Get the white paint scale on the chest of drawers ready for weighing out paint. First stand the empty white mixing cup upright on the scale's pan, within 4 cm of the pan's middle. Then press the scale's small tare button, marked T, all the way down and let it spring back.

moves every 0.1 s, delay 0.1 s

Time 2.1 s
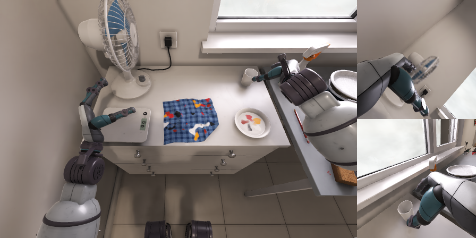C559 R596614378474573563586489549091t521502653i530613655m506614654e647606235 L446598332566494575572532439119t521513652i530370654m506370654e420640166

R497507507497503496500
R498505504
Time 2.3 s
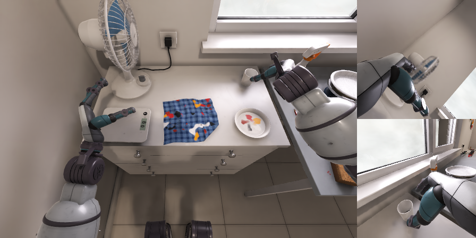C559 R595616380479576561588487547091t521502653i530613655m506614654e644608240 L446598332566494575572532438119t521513652i530370654m506370654e420640166

hold
hold
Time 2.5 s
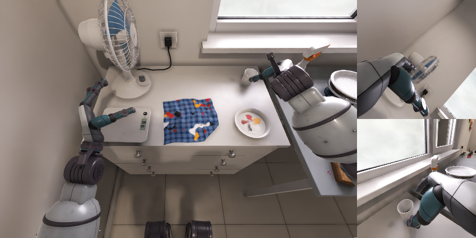C559 R595616381480577561588486546091t521502653i530613655m506614654e643609242 L446598332566494575572532438119t521513652i530370654m506370654e420640166

hold
R501505506500497500500t500502500m500499500
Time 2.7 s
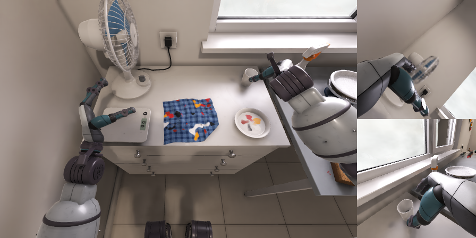C559 R595616381480577561588486546091t521502653i530613655m506614654e643609242 L446598332566494574572532438119t521513652i530370654m506370654e420640166

R502510512500494500500t500506500i500496500m500495500
R501516517500490500500e506493500
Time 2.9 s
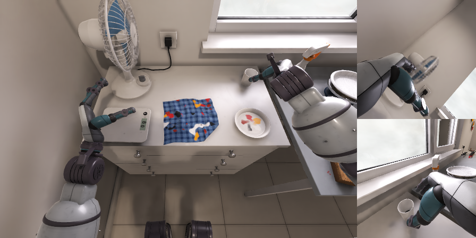C559 R595618382478577560586486549090t521503653i530613655m506613654e643609242 L446598332566494574572532438119t521513652i530370654m506370654e420640166

R498519519500488500500m500496500e506492501
R496522519500489500500i500501500m500499500e502497503
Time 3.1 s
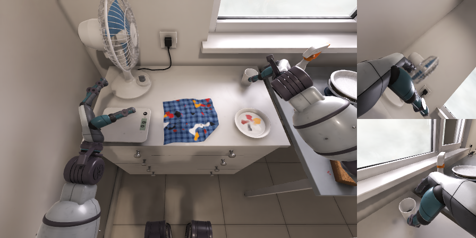C559 R595621386474577558582486555082t521507653i530610655m506609655e644608242 L446598332566494574572532438119t521513652i530370654m506370654e420639166

R494523517500491500500t500505500i500498500m500498500e497502505
R492522515t500501500m500499500e493507506
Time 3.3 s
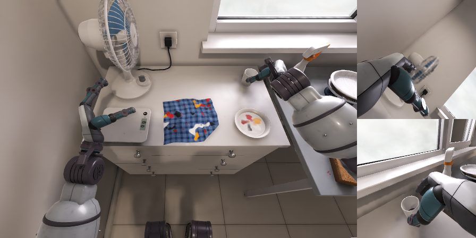C559 R593626389470577556578487561081t521508653i530610655m506609655e645607243 L446598332566494574572532438119t521513652i530370654m506370654e420639166

R493518513t500503500i500498500
R494513509t500501500m500499500
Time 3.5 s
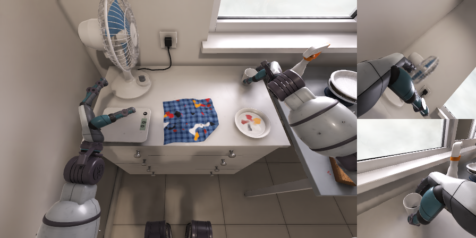C559 R592630392468577555576487563077t521510653i530608655m506608655e643608244 L446598332566494574572532438119t521513652i530370654m506370654e420640166

R496509506t500505500i500497500m500495500
Rt500505500i500496500
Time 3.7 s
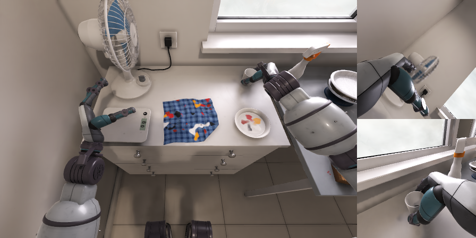C559 R590632394468577555576487563076t521511653i530608655m506607655e641610245 L446598332566494574572532438119t521513652i530370654m506370654e420640166

R500502501t500505500m500495500
Rt500504500i500496500m500495500
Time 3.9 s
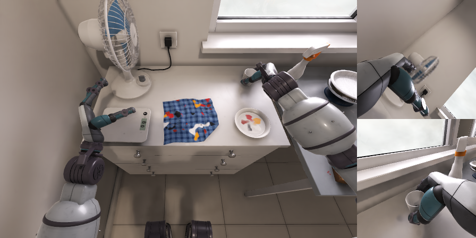C559 R590633394468577555576486563069t521514653i530605655m506604655e640611246 L446598332566494574572532438119t521513652i530370654m506370654e420640166

Rt500504500i500496500m500495500
Ri500496500m500495500
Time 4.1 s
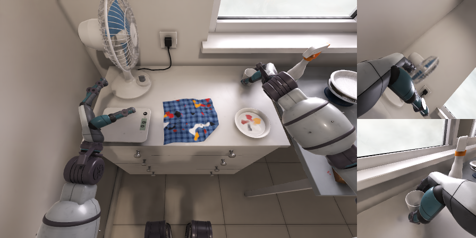C559 R590633395468577555576487563065t522517653i530603655m506601655e640611246 L446598332566494574572532438119t521513652i530370654m506370654e420640166

Rt500503500i500495500m500495500
Rt500503500i500495500m500495500
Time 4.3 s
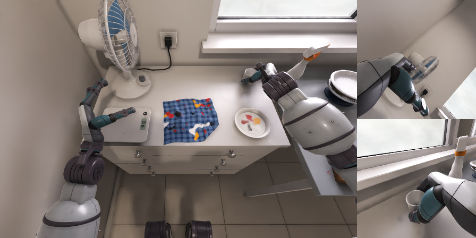C559 R590633394468577555576486563061t522518653i530601655m506598655e640611246 L446598332566494574572532438119t521513652i530370654m506370654e420640166

Rt500503500i500495500m500495500
Rt500503500i500495500m500495500
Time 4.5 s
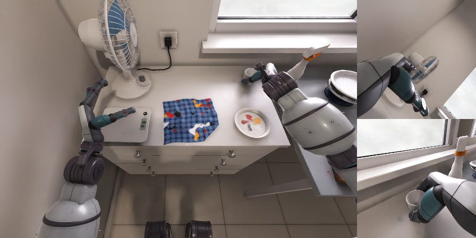C559 R590633394468577555576486563056t522520653i530598655m506595655e640611246 L446598332566494574572532438119t521513652i530370654m506370654e420640166

Rt500499500i500499500m500499500
Rt500503500i500498500
Rt500508499i500497499m500499499
Rt500511499i500495499m500498499
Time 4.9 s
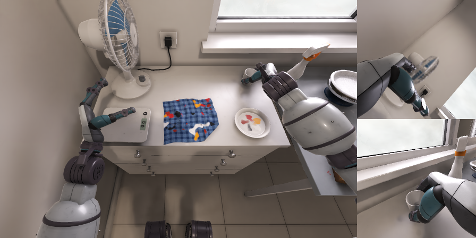C559 R590633394468577555576487563055t522519653i530596655m506593655e640611246 L446598332566494574572532438119t521513652i530370654m506370654e420640166

Rt500509499m500497499
R500499499t501510499i500494499m500496499 L499500499
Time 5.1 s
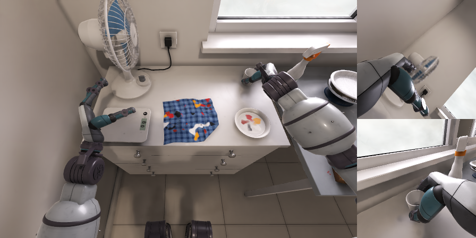C559 R590633394468577555576487563053t521521653i530596654m506593654e640611246 L446598332566494574572532438119t521513652i530370654m506370654e420640166

R498495493 L494500494
R496489485 L488500487
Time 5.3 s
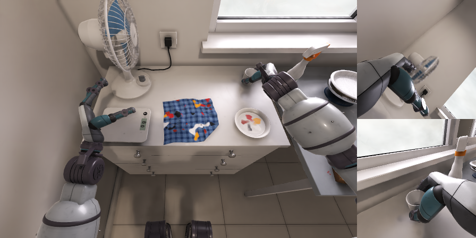C559 R590633394468577555576487563053t521521653i530595654m506593654e640611246 L446598332566494574572532438119t521513652i530370654m506370654e420639166

R493483476 L481499480
R489478469500498500500e515488483 L476499476
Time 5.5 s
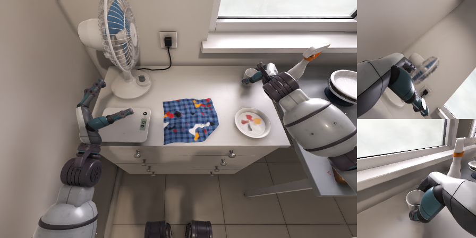C559 R590631391468577555577487563053t521521653i530595654m506593654e641611244 L444598329566494574572532438119t521513652i530370654m506370654e417637163

R484474463500495500500e520481481 L476500475
R477473460500491500500e523476480 L478500477
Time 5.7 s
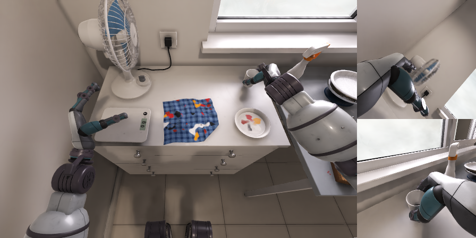C559 R588627386468577555576486564053t521521653i530595654m506593654e644609241 L439598325566494574572532438119t521513652i530370654m506370654e413633158

R469475461500487500500e522474482 L481499481
R463478464500483500500e521473487 L484500484
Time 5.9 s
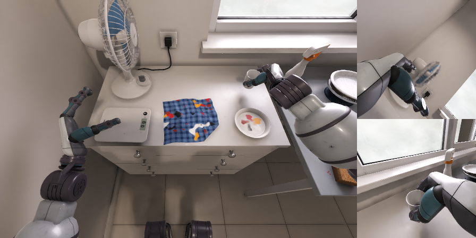C559 R583621377465577554573486567053t521521653i530595654m506593654e648604237 L435598320567494574572532438119t521513652i530370654m506370654e409628152

R456483469499481500500e516478494 L488501489
R451488473499480501500e510484501 L492501493
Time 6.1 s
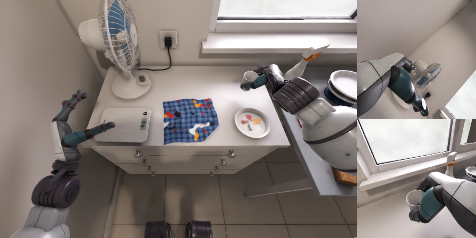C559 R576617370460577550565486575053t521521653i530595654m506593654e652599234 L431598316566494574572532438119t521513652i530370654m506370654e406624149

R447491479500480501500e503492508 L496499497
R445496484500480501500e498499514
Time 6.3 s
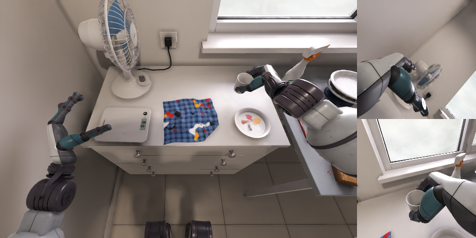C559 R566614364453577543554486583053t521521653i530595654m506593654e654596234 L429598315566494575572532438119t521513652i530370654m506370654e405622147

R443498487499480501500 L500500500
R442499488499479501500
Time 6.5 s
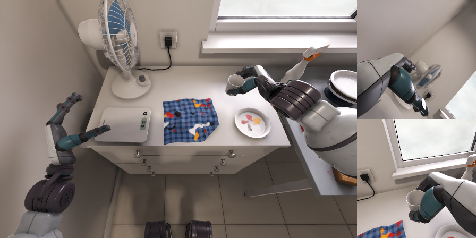C559 R555613360448577537543486589053t521521653i530595654m506593654e654596236 L429598314566494575572532438119t521513652i530370654m506370654e405622146

R442500488500479500500
R442500489500480500500
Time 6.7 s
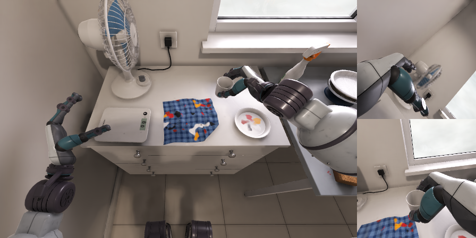C559 R543613356443577528530487595053t521521653i530595654m506593654e652598241 L429598314566494575572532439119t521513652i530370654m506370654e405622146

R442499489500480501500e484509530
R442499489500480501500e483508533
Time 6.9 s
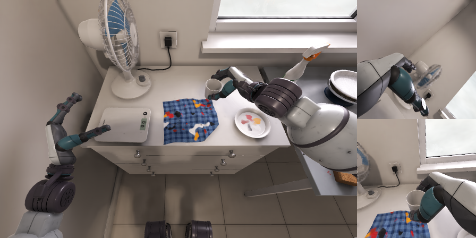C559 R531613353440577521516487598053t521521653i530595654m506593654e648601246 L429598314566494575572532439119t521513652i530370654m506370654e405622146

R442499489500480501500e480509534
R441500489500480501500e476510536
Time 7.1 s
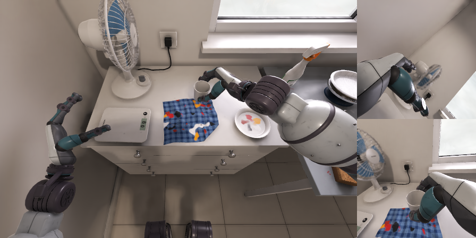C559 R519613351438577512503487599053t521521653i530595654m506593654e645603253 L429598314566494575572532439119t521513652i530370654m506370654e405622146

R441499489500480501500
R441499489500480500500
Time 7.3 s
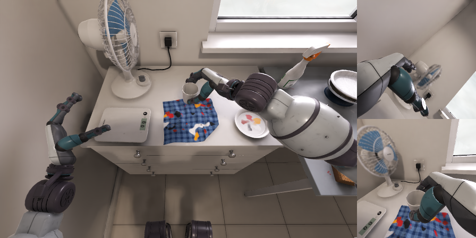C559 R508613348436577503489487599053t521521653i530595654m506593654e640605260 L429598314566494575572532439119t521513652i530370654m506370654e405622146

R441499489500480500500
R440499489500480501500
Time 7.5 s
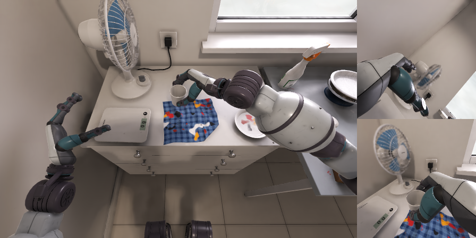C559 R496613345437577495476487596053t521521653i530595654m506593654e634607267 L429598314566494575572532439119t521513652i530370654m506370654e405622146

R440500489500480501500e463503541
R440500489500481500500e461501542
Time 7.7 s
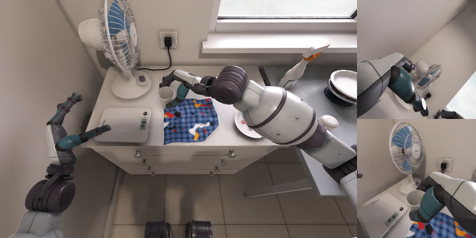C559 R484613342438577486462487592053t521521653i530595654m506593654e627608275 L429598314566494575572532439119t521513652i530370654m506370654e405622146

R440501489500481500500
R440503488500481500500
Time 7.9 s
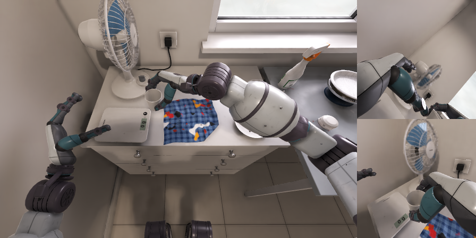C559 R472613339440577477450487586053t521521653i530595654m506593654e619609284 L429598314566494575572532439119t521513652i530370654m506370654e405622146

R442507488500482501500
R445511489500484501500
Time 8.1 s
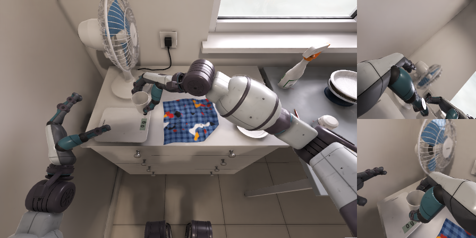C559 R460614336444577470439487578053t521521653i530595654m506593654e610609291 L429598314566494575572532439119t521513652i530370654m506370654e405622146

R453516490500489500500
R461518490500493500500
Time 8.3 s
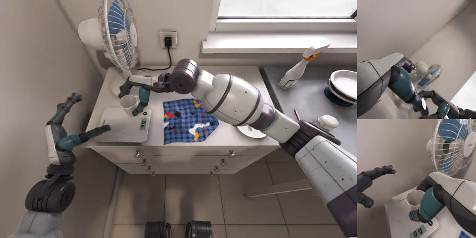C559 R449616333448577463430487571053t521521653i530595654m506593654e600610297 L429598314566494575572532439119t521513652i530370654m506370654e405622146

R471520491
R479519494
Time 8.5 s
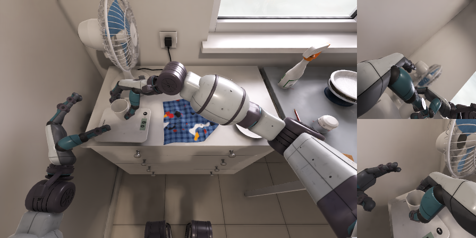C559 R441620331450577460427487567053t521521653i530595654m506593654e593612299 L429598314566494575572532439119t521513652i530370654m506370654e405622146

R488516496e491506498
R493511497
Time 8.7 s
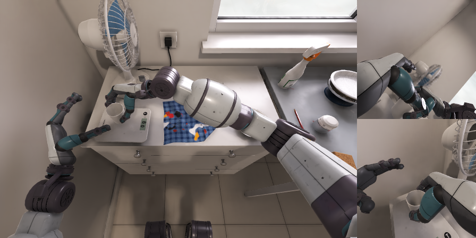C559 R437624330451577460426487566053t521521653i530595654m506593654e589614299 L429598314566494575572532439119t521513652i530370654m506370654e405622146

R497506499
hold
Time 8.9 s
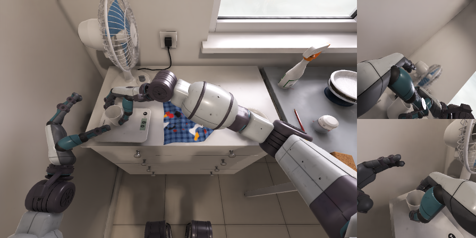C559 R435626329450577460426487566053t521521653i530595654m506593654e588615298 L429598314566494575572532439119t521513652i530370654m506370654e405622146

hold
hold
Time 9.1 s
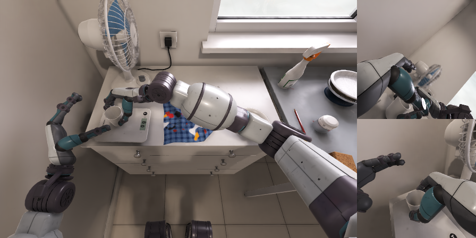C559 R435627329450577460426487566053t521521653i530595654m506593654e587615298 L429598314566494575572532438119t521513652i530370654m506370654e405622146

R500501500
R500503500
R500505500
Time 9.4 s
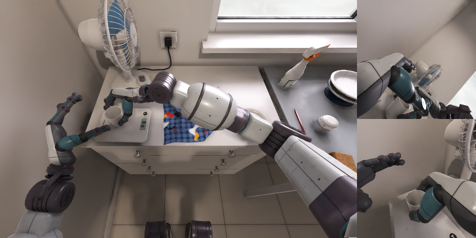C559 R434627329450577460426487566053t521521653i530595654m506593654e588615298 L429598314566494575572532438119t521513652i530370654m506370654e405622146

R500505500
R500505500
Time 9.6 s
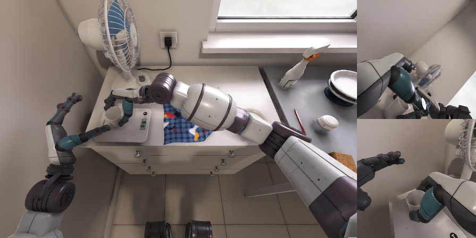C559 R434628329450577460426487566053t521521653i530595654m506593654e588615298 L429598314566494575572532438119t521513652i530370654m506370654e405622146

R500505500
R500500500
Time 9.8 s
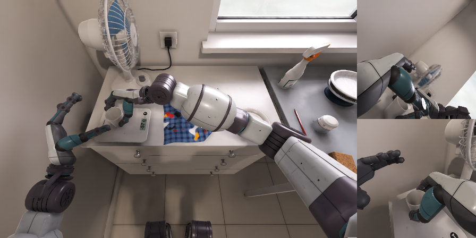C559 R434629329450577460426487566053t522521653i530595654m506593654e587616297 L429598314566494575572532438119t521513652i530370654m506370654e405622146

R500499500
hold
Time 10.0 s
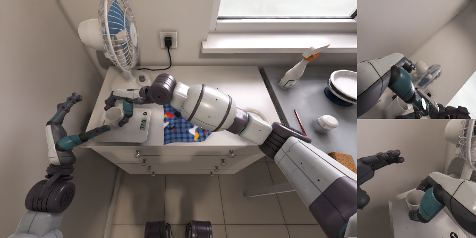C559 R434629329450577460426487566053t522521653i530595654m506593654e587616298 L429598314566494575572532439119t521513652i530370654m506370654e405622146

hold
hold
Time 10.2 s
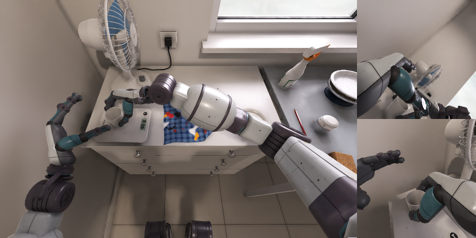C559 R434629329450577460426487566053t522521653i530595654m506593654e587616297 L429598314566494575572532438119t521513652i530370654m506370654e405622146

hold
Rt499508499i500495500m500497500
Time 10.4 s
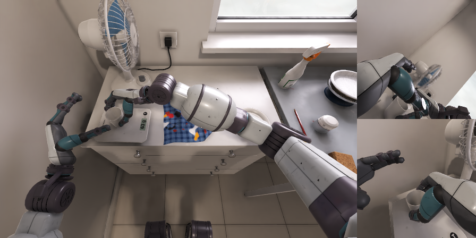C559 R434629329450577460426487566053t522521653i530595654m506593654e587616298 L429598314566494575572532439119t521513652i530370654m506370654e405622146

Rt500503500i500498500m500499500
Rt500499500i500501500m500500499
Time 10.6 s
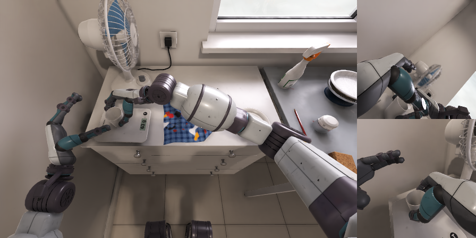C559 R434629329450577460426487566053t522521653i530596654m506593654e587616297 L429598314566494575572532438119t521513652i530370654m506370654e405622146

Rm500501500
Rt500499500i500501500m500501500
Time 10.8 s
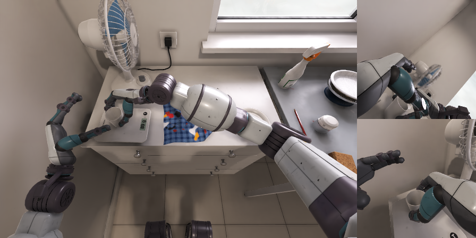C559 R434629329450577460426487566055t522520653i530596654m506594654e587616298 L429598314566494575572532438119t521513652i530370654m506370654e405622146

Ri500501500m500501500
Rt500498500i500502500m500502500
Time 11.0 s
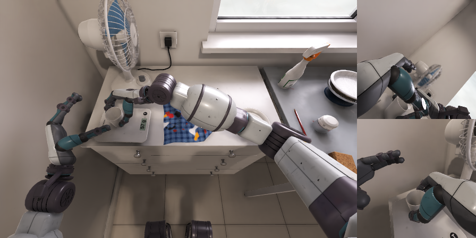C559 R434629329450577460426487566056t522519653i530597654m506594654e587616297 L429598314566494575572532438119t521513652i530370654m506370654e405622146

Rt500496500i500504500m500504500
hold
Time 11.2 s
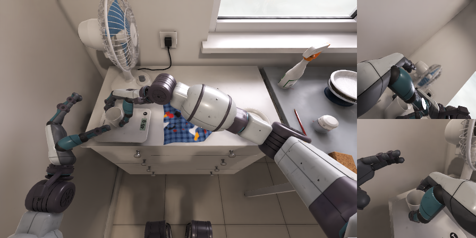C559 R434629329450577460426487566058t522519653i530598654m506595654e587616298 L429598314566494575572532438119t521513652i530370654m506370654e405622146

Ri500502500m500504500
Rt499500500i500499500m500502500
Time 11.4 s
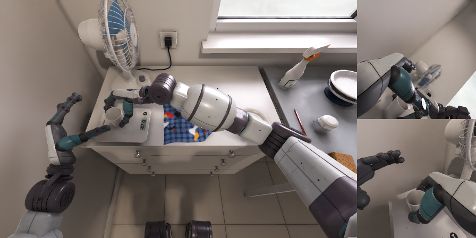C559 R434629329450577460426487566063t522516653i530601654m506598654e587616297 L429598314566494575572532438119t521513652i530370654m506370654e405622146

R503495502t499497500i500502500m500505500
R507490506t499494500i500506500m500507500
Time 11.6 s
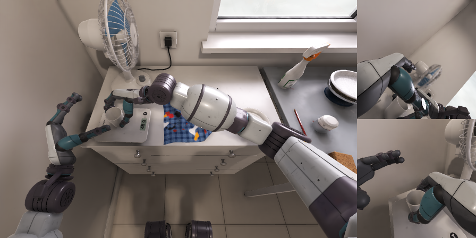C559 R434628329450577460426487566064t522516653i530600654m506600654e587616297 L429598314566494575572532438119t521513652i530370654m506370654e405622146

R513482510t500490500i500510500m500510500
R517478513t500489500i500511500m500511500
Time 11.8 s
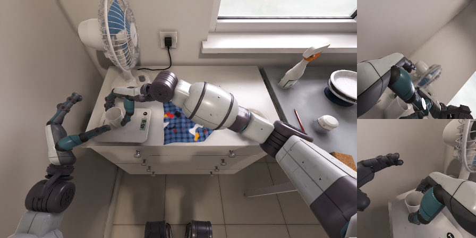C559 R436626330450577460426487566072t521512653i530604654m506604654e588615298 L429598314566494575572532439119t521513652i530370654m506370654e405622146

R525478517
R534483521m500504500
